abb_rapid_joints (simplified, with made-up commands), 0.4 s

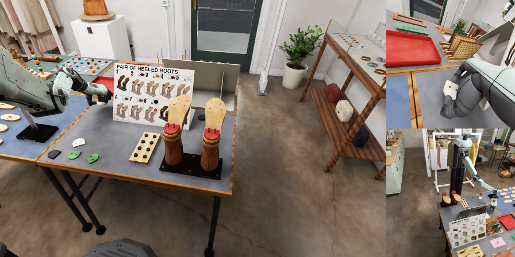R joints -36 39 44 -36 -68 88, 713 339 41, 12 14 -98, 78 -63 0, 27, tips 22 24 129, 22 87 131, 8 54 77, -13 51 69. Torso joints 695. Base. Camera -103 -450 714, 73 21 -65, 29 -96 1
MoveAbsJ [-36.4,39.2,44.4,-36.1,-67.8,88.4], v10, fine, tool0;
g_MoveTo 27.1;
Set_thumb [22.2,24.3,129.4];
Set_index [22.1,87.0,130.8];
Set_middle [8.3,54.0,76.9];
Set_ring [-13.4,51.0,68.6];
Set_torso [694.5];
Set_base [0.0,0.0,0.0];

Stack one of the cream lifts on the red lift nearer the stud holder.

MoveAbsJ [-36.4,39.2,43.7,-36.2,-67.4,88.8], v150, fine, tool0;
g_MoveTo 11.9;
Set_thumb [22.1,32.2,126.5];
Set_index [23.1,78.5,128.1];
Set_middle [8.3,54.0,76.7];
Set_ring [-13.4,51.0,68.3];
Set_torso [738.8];
Set_base [-0.2,0.0,0.0];
